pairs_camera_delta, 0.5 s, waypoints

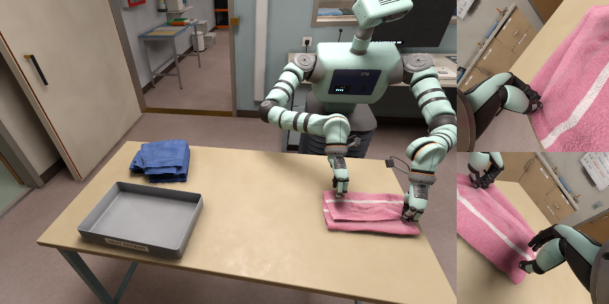R 353 123 799, 4 82 57, -8 58 -81, 32, tips 13 17 104, 18 62 105, 4 62 105. L 536 198 744, 5 78 62, 27 -61 75, 0, tips 13 -32 105, 19 -43 106, 3 -38 105. Base. Camera 653, -5 -80 -60

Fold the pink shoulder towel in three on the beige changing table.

R: thumb thumb_x=+0 thumb_y=+0 thumb_z=+0 index index_x=+0 index_y=+1 index_z=+0 middle middle_x=+0 middle_y=+0 middle_z=+0 | L: position x=+1 y=-17 z=+0 thumb thumb_x=+6 thumb_y=-43 thumb_z=-29 index index_x=-5 index_y=+31 index_z=-20 middle middle_x=+2 middle_y=+14 middle_z=-10 | base forward=+0 left=+0 turn_left=+0.0
